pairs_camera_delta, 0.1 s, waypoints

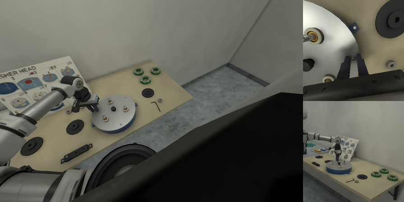R -358 56 636, 0 61 79, -98 14 -11, 18. Base. Camera 600, 0 -61 -79

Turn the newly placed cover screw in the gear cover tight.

position x=+0 y=+0 z=-1 rotation rx=+0.0 ry=-16.6 rz=-21.3 | base forward=-1 left=+1 turn_left=+0.0
